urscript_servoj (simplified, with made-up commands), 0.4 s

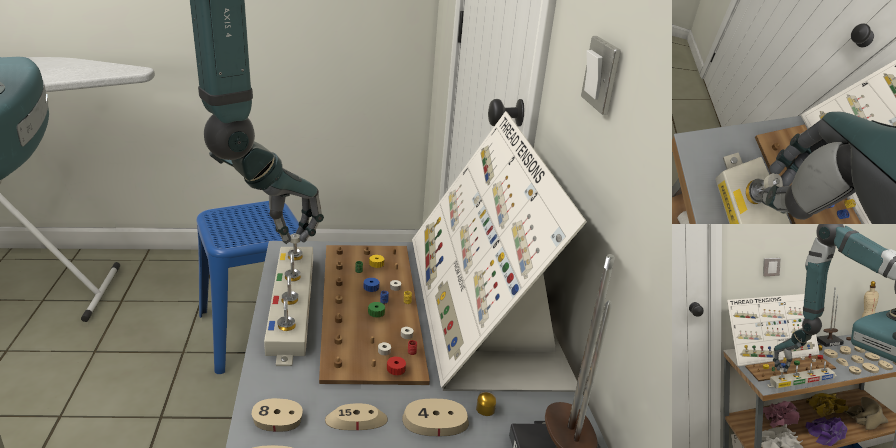R joints -16 60 119 -36 0, 506 142 76, 0 0 -100, 96 27 0, 13, tips 15 31 125, 21 60 125, 4 57 125. Torso joints 819. Camera 329 -836 615, 22 86 -46, 97 -25 0
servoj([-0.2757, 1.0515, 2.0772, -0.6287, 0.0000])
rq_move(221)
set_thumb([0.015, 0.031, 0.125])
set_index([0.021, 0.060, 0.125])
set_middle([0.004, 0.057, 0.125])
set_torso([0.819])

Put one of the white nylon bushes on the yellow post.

servoj([-0.2757, 1.1191, 2.0349, -0.6539, 0.0000])
rq_move(255)
set_thumb([0.015, 0.034, 0.124])
set_index([0.021, 0.058, 0.125])
